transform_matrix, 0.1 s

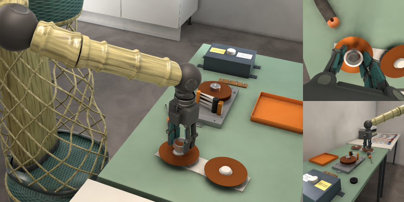R 780 -363 881, 0 0 -100, 96 -28 0, 47. Camera 1088 -1362 1701, -32 78 -54, 92 40 3
matrix: 0.283 0.959 0.003 0.780 0.959 -0.283 0.004 -0.363 0.004 0.001 -1.000 0.881; gripper: 0.047

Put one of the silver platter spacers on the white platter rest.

matrix: 0.288 0.958 0.004 0.780 0.958 -0.288 0.000 -0.374 0.001 0.004 -1.000 0.880; gripper: 0.038
